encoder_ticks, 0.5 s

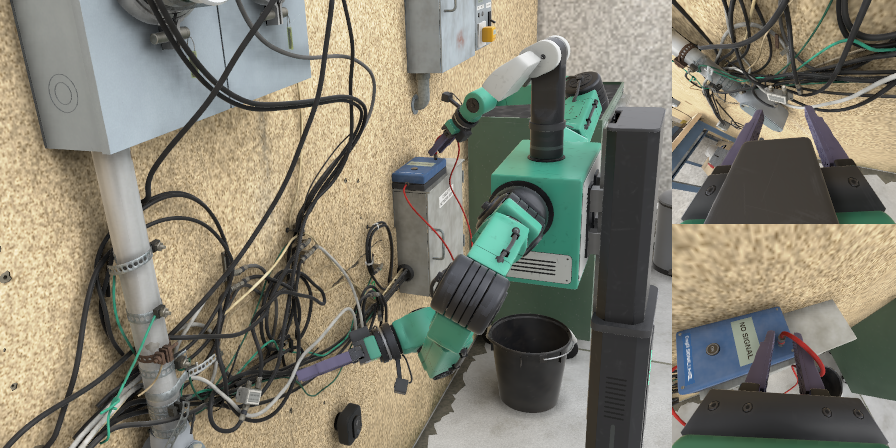R joints 28 117 -41 87 -71 36 8, 467 -569 999, 65 -31 -70, -42 -91 1, 26. L joints 39 96 -104 133 -38 -85 100, 384 404 857, 78 58 -23, 38 -73 -57, 60. Torso joints 674. Camera -193 1306 1550, 44 -82 -36, -89 -45 -8
2366,3383,1582,3038,1237,2461,2133,26,2495,3137,867,3562,1615,1081,3183,60,674

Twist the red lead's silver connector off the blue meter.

1817,3550,2044,2939,995,2778,2991,26,2496,3139,867,3563,1615,1082,3182,60,673
